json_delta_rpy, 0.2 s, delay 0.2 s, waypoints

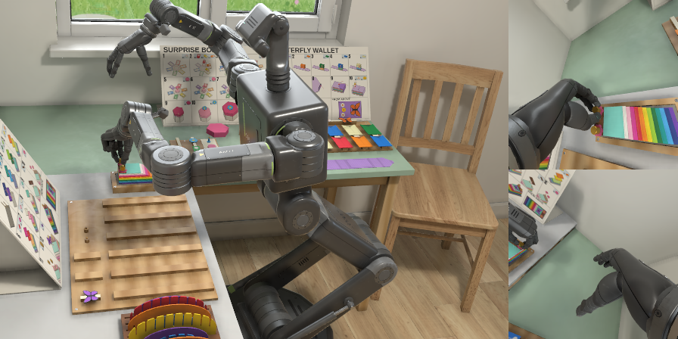R 368 -429 255, 0 0 -100, 100 0 0, 96, tips 15 -12 123, 21 106 124, 4 106 125, -13 107 122, -28 104 102. L 433 -211 71, 0 0 -100, -37 93 0, 7, tips 15 -36 124, 24 -58 126, 6 -57 124, -10 -43 56, -22 -42 51. Base. Camera 711 1493 1060, -33 -80 -50, -94 33 10

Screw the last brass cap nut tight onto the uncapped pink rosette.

{"right": {"position": {"x": -0.6, "y": -0.5, "z": 0.0}, "rotation": {"roll": 0.0, "pitch": -0.1, "yaw": 0.0}}, "left": {"position": {"x": -0.7, "y": 0.0, "z": -0.5}, "rotation": {"roll": -0.2, "pitch": 0.1, "yaw": -23.8}, "grip": 0.00, "thumb": {"thumb_x": 2.0, "thumb_y": -16.0, "thumb_z": -6.0}, "index": {"index_x": -2.0, "index_y": 12.0, "index_z": -5.0}, "middle": {"middle_x": 0.0, "middle_y": 6.0, "middle_z": -3.0}, "ring": {"ring_x": -0.2, "ring_y": 0.3, "ring_z": 0.5}, "little": {"little_x": 0.4, "little_y": 0.0, "little_z": 0.0}}, "base": {"forward": -0.5, "left": 0.5, "turn_left": 0.0}}
